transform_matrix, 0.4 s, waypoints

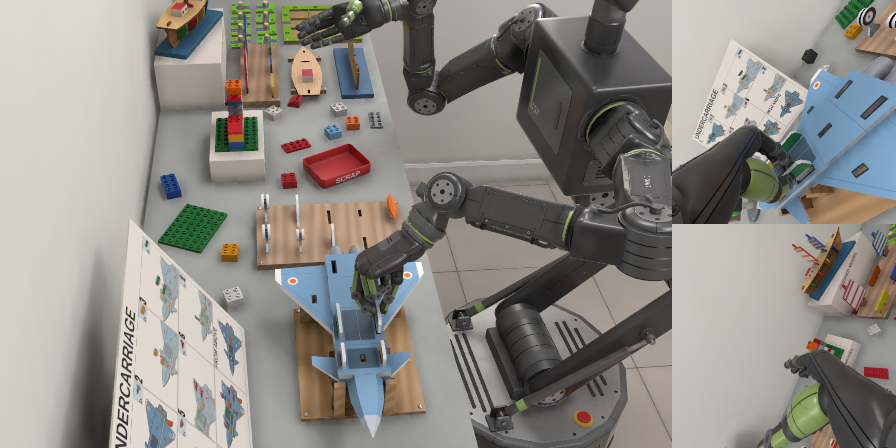R 507 -231 344, 73 68 2, 63 -66 -40, 96, tips 15 -12 123, 21 106 124, 4 106 125, -13 107 122, -28 104 102. L 509 360 141, 6 33 -94, -100 9 -4, 0, tips 16 -38 124, 24 -53 126, 7 -54 125, -10 -43 56, -22 -42 51. Base. Camera 743 1230 1081, -14 -75 -65, -99 17 2
right matrix: 0.260 0.633 0.729 0.507 -0.308 -0.661 0.684 -0.231 0.915 -0.403 0.023 0.344; gripper: 0.096; thumb: 0.015 -0.012 0.123; index: 0.021 0.106 0.124; middle: 0.004 0.106 0.125; ring: -0.013 0.107 0.122; little: -0.028 0.104 0.102
left matrix: -0.070 -0.996 0.062 0.509 -0.941 0.087 0.327 0.360 -0.331 -0.036 -0.943 0.141; gripper: 0.000; thumb: 0.016 -0.038 0.124; index: 0.024 -0.053 0.126; middle: 0.007 -0.054 0.125; ring: -0.010 -0.043 0.056; little: -0.022 -0.042 0.051
base: 0.000 0.000 0.000

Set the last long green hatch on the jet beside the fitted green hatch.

right matrix: 0.260 0.633 0.730 0.507 -0.309 -0.661 0.684 -0.232 0.915 -0.403 0.024 0.344
left matrix: -0.070 -0.996 0.062 0.509 -0.941 0.086 0.327 0.358 -0.331 -0.036 -0.943 0.138; thumb: 0.018 -0.049 0.121; index: 0.022 -0.046 0.123; middle: 0.006 -0.048 0.122; little: -0.021 -0.042 0.051
base: 0.000 -0.001 0.000
